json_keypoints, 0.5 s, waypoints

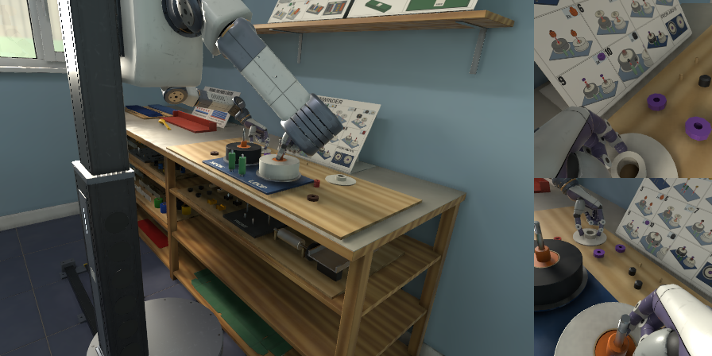R 434 -99 899, -23 38 -90, 86 50 -1, 12, tips 16 29 124, 15 66 125, 7 45 63, -10 43 56, -22 42 51. L 621 247 828, -21 -38 -90, -87 50 0, 24, tips 16 -19 124, 16 -74 125, 6 -43 74, -10 -40 65, -21 -39 59. Base. Camera -333 -915 1208, 62 71 -33, 77 -64 5
{"right": {"points": [461.2, -144.4, 1006.7, 419.9, -106.8, 899.3, 447.4, -90.8, 899.1], "thumb": [15.9, 28.6, 124.2], "index": [15.0, 66.0, 125.0], "middle": [6.7, 44.8, 62.9], "ring": [-9.9, 42.9, 56.0], "little": [-22.1, 42.2, 50.6]}, "left": {"points": [646.4, 292.9, 935.6, 601.5, 257.9, 827.7, 639.8, 236.0, 827.9], "thumb": [15.5, -19.4, 124.2], "index": [15.6, -73.8, 125.3], "middle": [6.3, -43.3, 73.6], "ring": [-10.1, -40.1, 65.5], "little": [-21.4, -38.8, 59.3]}, "base": [0.0, 0.0, 0.000]}

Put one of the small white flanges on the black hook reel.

{"right": {"points": [480.3, -161.2, 1041.2, 437.2, -124.2, 933.8, 470.9, -105.8, 933.5], "thumb": [14.8, 23.4, 124.2], "index": [15.0, 70.4, 124.9], "middle": [6.7, 42.5, 70.6], "ring": [-9.8, 40.5, 62.5], "little": [-22.1, 41.2, 53.6]}, "left": {"points": [646.7, 292.8, 948.7, 610.3, 253.0, 840.8, 631.6, 240.7, 841.0], "thumb": [15.6, -31.5, 122.3], "index": [16.0, -62.3, 123.5], "middle": [6.2, -43.1, 71.2], "ring": [-10.0, -40.1, 63.4], "little": [-20.8, -38.8, 56.8]}}
